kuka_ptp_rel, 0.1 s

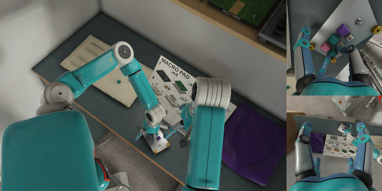R joints 122 17 -60 52 109 -115 -21, 418 34 559, 0 0 -100, -1 100 0, 126, tips 0 -73 123, 72 0 123, 0 72 123, -72 0 123. L joints 67 52 -98 102 -103 58 -7, 383 237 33, -7 -2 -100, 27 -96 0, 11, tips 0 11 121, 75 0 122, 0 -14 122, -76 0 122. Torso joints 476. Base. Camera 194 -184 1245, 15 46 -88, 97 -25 4

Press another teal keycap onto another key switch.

R: PTP_REL {A1 0.01, A2 -0.07, A3 -0.03, A4 -0.18, A5 -0.04, A6 -0.01, A7 -0.12}
L: PTP_REL {A1 -0.01, A2 -0.07, A3 0.01, A4 -0.12, A5 0.05, A6 0.00, A7 -0.07}
L: GRIP(0.0)
